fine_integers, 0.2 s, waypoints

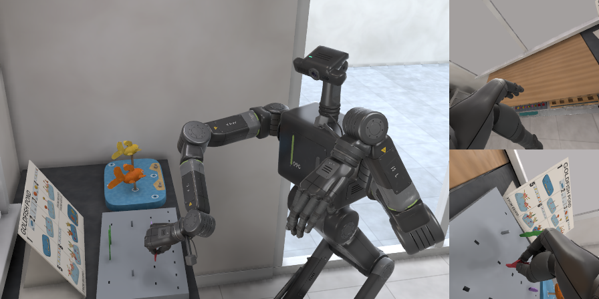R 557 -142 87, -12 -51 -85, 87 -47 15, 0, tips 15 37 125, 17 49 125, 6 43 69, -10 40 60, -21 40 54. L 455 382 482, 0 0 -100, -100 0 0, 96, tips 15 12 123, 21 -106 124, 4 -106 125, -13 -107 122, -28 -104 102. Base. Camera 1133 974 1089, -53 -71 -46, -81 59 3
55663,-14229,8663,23391,13354,-5186,0,1488,3728,12451,1691,4948,12491,624,4334,6861,-986,4025,6039,-2103,4008,5443,45457,38189,48180,22180,-22182,29,9600,1507,1199,12309,2107,-10565,12424,401,-10619,12530,-1251,-10690,12154,-2812,-10437,10222,0,0,0

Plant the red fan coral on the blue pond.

51402,-22082,12873,23401,13404,-5233,0,1605,4922,12044,1779,4372,12229,625,4336,6467,-983,4123,5649,-2128,4101,5170,45501,38051,48188,22227,-22178,-9,9600,1507,1199,12309,2107,-10565,12424,400,-10619,12530,-1251,-10690,12154,-2812,-10437,10222,21,-57,-4
